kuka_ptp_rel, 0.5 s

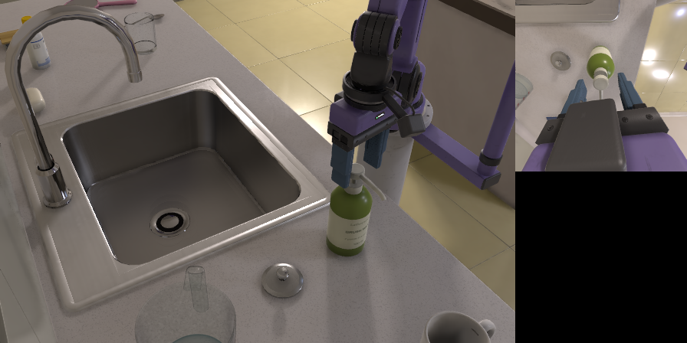R joints -41 5 -12 132 0 60 116, 269 211 343, 0 0 -100, -99 -17 0, 60. Camera 682 657 845, -36 -67 -65, -87 49 -1

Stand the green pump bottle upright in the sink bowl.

PTP_REL {A1 -0.04, A2 0.08, A3 2.96, A4 3.67, A5 0.01, A6 -6.63, A7 -0.06}
